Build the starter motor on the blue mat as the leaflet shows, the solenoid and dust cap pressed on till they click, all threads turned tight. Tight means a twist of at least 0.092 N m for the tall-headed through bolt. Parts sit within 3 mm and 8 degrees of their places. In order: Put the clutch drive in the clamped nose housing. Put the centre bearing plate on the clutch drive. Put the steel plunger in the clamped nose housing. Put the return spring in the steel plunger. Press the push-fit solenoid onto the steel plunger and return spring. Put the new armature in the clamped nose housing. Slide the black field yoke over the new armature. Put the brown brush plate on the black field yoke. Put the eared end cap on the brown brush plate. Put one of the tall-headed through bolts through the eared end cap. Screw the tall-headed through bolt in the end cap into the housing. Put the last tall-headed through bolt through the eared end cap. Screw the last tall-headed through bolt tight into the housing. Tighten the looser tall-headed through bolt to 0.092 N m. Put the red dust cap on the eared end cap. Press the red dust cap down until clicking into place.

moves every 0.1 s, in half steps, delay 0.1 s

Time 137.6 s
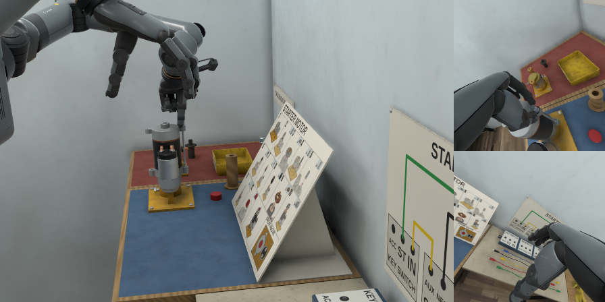C517 R470540467500600500600500494096t517487622i529606623m506607625r482607621e397535407 L464596631500600500545500410003t515466623i525438624m506456565r487459558e402526649

L502502497499398502500i500501500
L502502497499390502500i500502500
L503500500500388500500e522518491
L502500501500388500500
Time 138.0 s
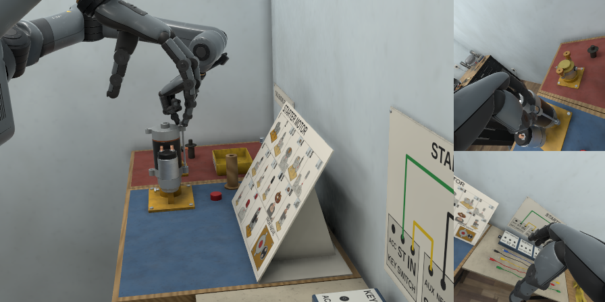C517 R470540467500600500600500494096t517487622i529606623m506607625r482607621e396535407 L464596631500600500596500471003t515467622i525439624m506456565r487459558e409532647

R497498500 L502500501498390499500
L502500501497388500500
L503500502497388500500
L502500504498388499500t501498501
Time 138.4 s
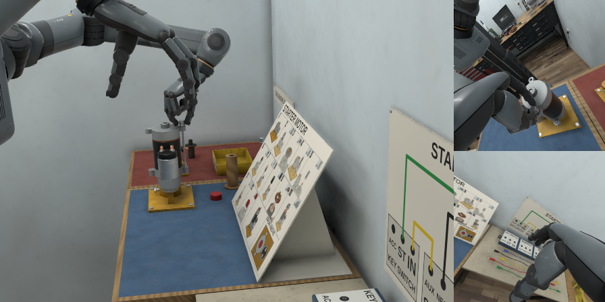C517 R470540467500600500600500494096t517487622i529606623m506607625r482607621e396535407 L465596630500600500585500553004t514468622i525439624m506456565r487459558e406534649

L501498506498388499500
L498498506497388500500
L499498504498388499500
L500498503498388499500
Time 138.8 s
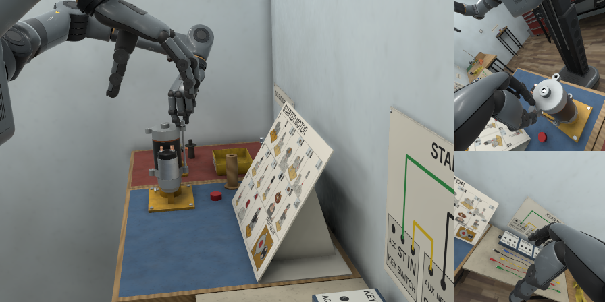C517 R470540467500600500600500494096t517487622i529606623m506607625r482607621e397535407 L465596631499600500516500599003t515467624i525439624m506456565r487459558e391528653

L500498503498386499500t501498499
L499500504498388499500t501499499
L496500505500388500500t500500499e423432480
L495500504500388500500
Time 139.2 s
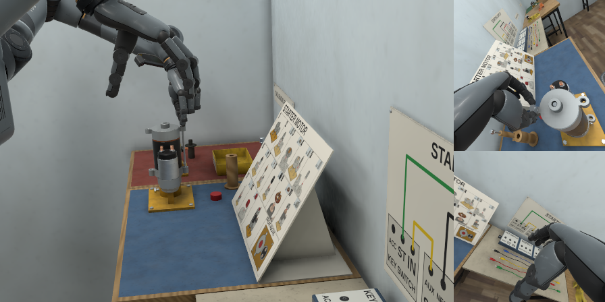C517 R470540467500600500600500494096t517487622i529606623m506607625r482607621e397535407 L465596632498600500436499576002t516466623i525438624m506456565r487459558e374513651

L495498504500394497500
L496500502500434497500
Li500502500
L501500498501498498500
